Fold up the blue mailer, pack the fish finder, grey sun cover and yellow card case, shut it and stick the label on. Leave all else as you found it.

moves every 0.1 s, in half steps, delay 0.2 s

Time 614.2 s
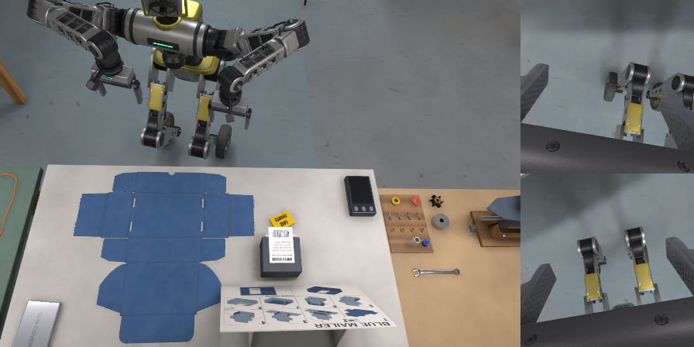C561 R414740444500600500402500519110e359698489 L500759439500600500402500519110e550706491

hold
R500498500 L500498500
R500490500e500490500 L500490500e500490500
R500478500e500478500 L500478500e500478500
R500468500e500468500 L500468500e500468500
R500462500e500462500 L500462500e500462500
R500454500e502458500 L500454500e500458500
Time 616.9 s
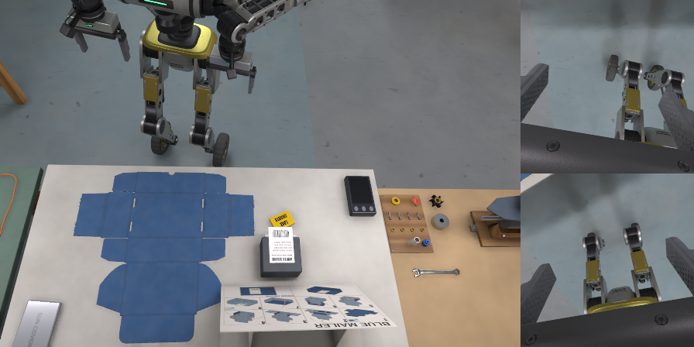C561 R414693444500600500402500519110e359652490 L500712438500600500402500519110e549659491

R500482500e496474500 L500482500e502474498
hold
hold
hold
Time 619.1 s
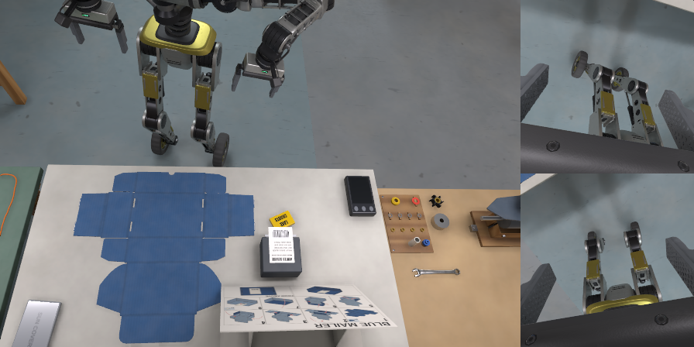C561 R414687444500600500402500519110e359644489 L517720440476597499403476494110e565678502

L454550495505510513500e494578465
L447544492505514511500e483568456
L437534489503518506500e476562447
L431530488502520502500e468550440
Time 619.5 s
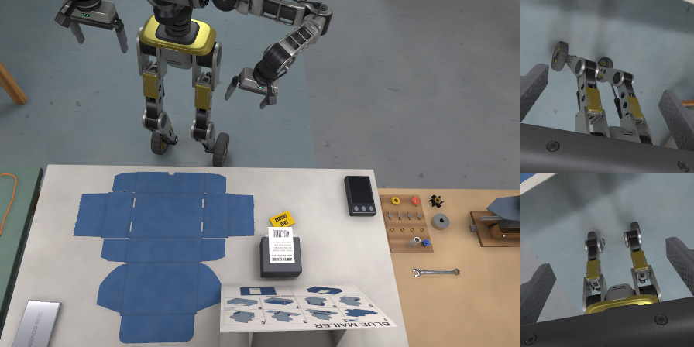C561 R414687444500600500402500519110e359644489 L510732439464593505407464496110e565696497

L427524488500524500500e463540435
L423516487498526498500e457530433
L423510489495528493500e451518430
L426504492493528491500e449504432
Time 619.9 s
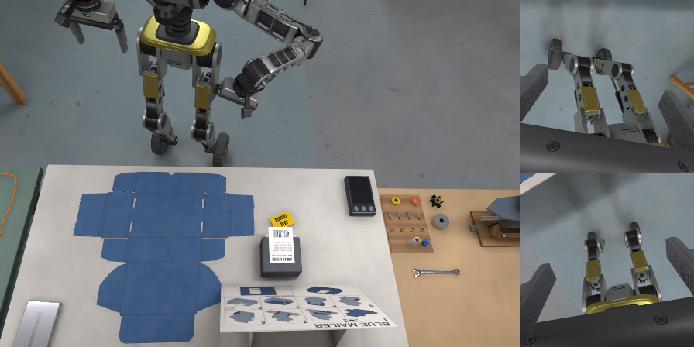C561 R414687444500600500402500519110e359644489 L495739437463592512408462510110e558708484

L430498494491526487500e451492436
L436494493490526485500e450482440
L444494494488524485500e448482446
L452492495488522485500e453478454
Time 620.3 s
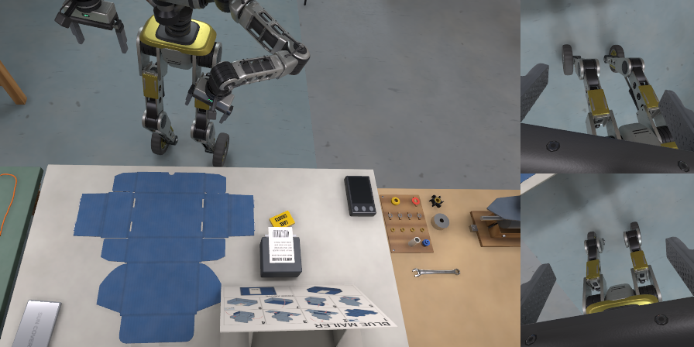C561 R414687444500600500402500519110e359644489 L478740435473595515410470531110e547710469

L458490495488520485500e458474461
L466490494488516485500e463470468
L474492495488514485500e463470472
L480492496489512487500e470474479
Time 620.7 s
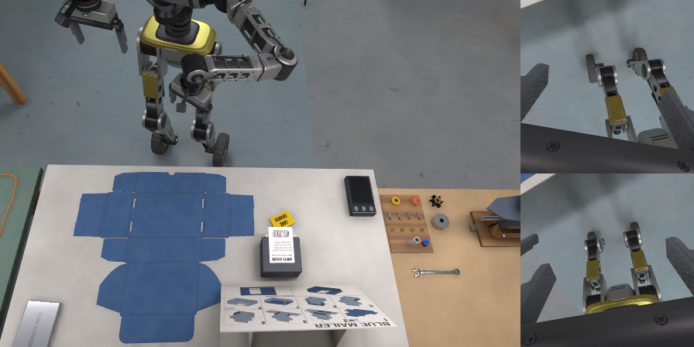C561 R414687444500600500402500519110e359644489 L467738433487599509414485549110e536705458

L484492496493508491500e477484485
L488494497495506493500e485488490
L494496497496504496500e492492495
L498498500498502498500
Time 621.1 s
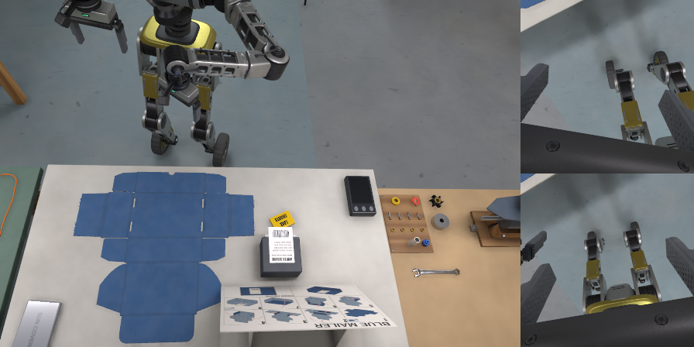C561 R414686444500600500402500519110e359644489 L462736432498600502418497557110e530699453

hold
hold
hold
hold
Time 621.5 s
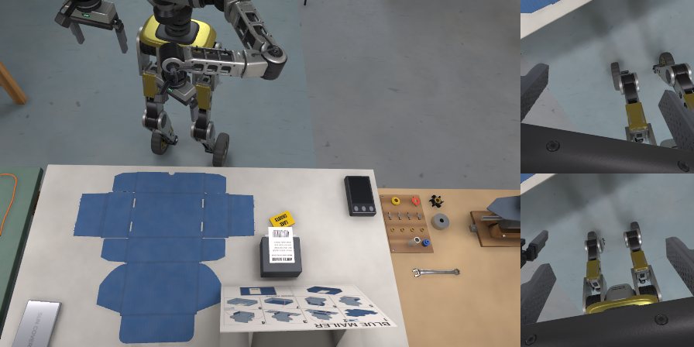C561 R414687444500600500402500519110e359644489 L461736432500600500419500559110e528698452

R504500500500500498500
R512502501501502494500
R520504502501504488500
R530506505504508482500
R540506506507510477500e494510499
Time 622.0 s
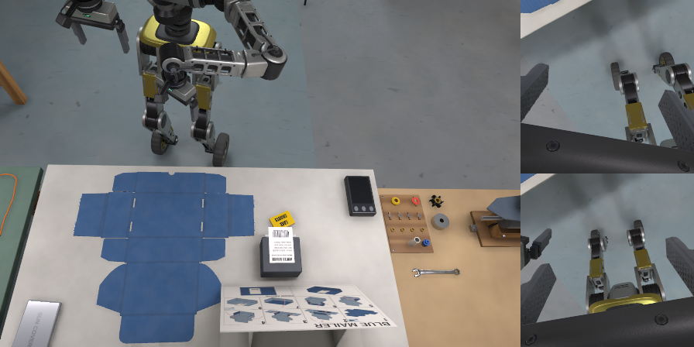C561 R415687444503600500402503520110e359644489 L461736432500600500419500559110e528698452

R549504508507512471500e492510499
R555500510510516465500e488514497 L500500500
R563496513512520461500e485516494
R569488514517522458500e485518494
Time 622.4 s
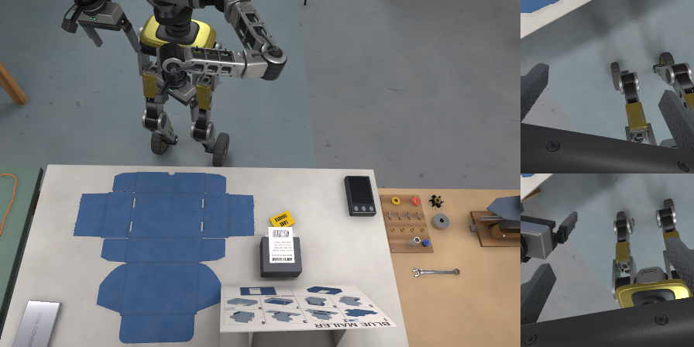C561 R425688446523597504407521529110e357646488 L461736432500600500419500559110e528698452

R573480514521526452500e483518494
R573470510526530449500e481522494
R572456508532534447500e479524492
R566444503540538446500e479526494
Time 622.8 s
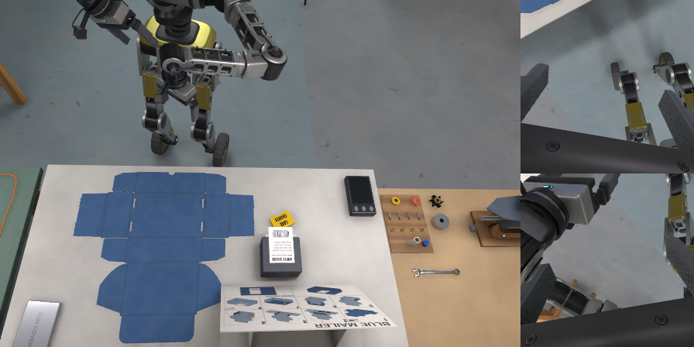C561 R441685449555583509425544550110e354650487 L461736432500600500419500559110e528699452

R559436497547540443500e476528495
R550428487553544442500e476530495
R535422474561546442500e476530495
R519422460569546441500e476532495
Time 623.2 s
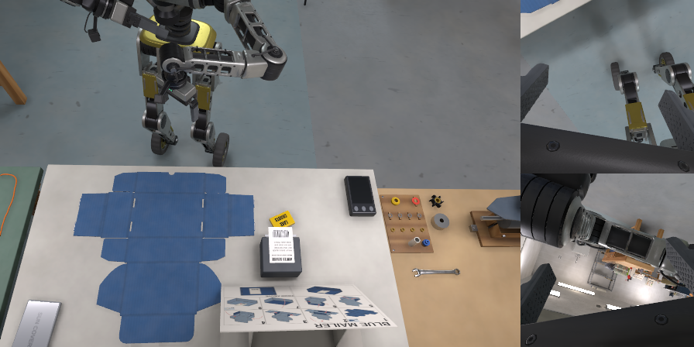C561 R455672449587549509465546582110e350655486 L461736432500600500419500559110e528699452

R502428446573546442500
R485440434579546442500
R468452424583546443500
R455474416587546445500
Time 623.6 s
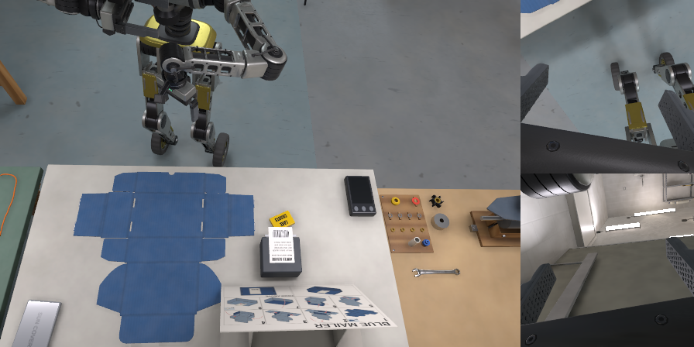C561 R458655439599507489511500599110e345662485 L461736432500600500419500559110e528698452

R441498413590546448500
R431524412592546450500
R425550419592546450500
R421574433592546454500e479538504
